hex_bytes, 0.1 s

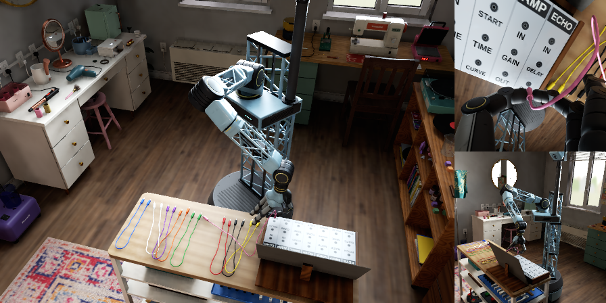R 222 1318 1126, -6 100 -1, -99 -6 -15, 5, tips 0 -16 157, 30 105 171, 0 12 159, -30 103 174. Base. Camera 1410, 0 63 77, 100 0 0

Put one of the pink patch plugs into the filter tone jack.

8547A578D7FE80F80FFFF8008008008007F0806800800800800800800800800800
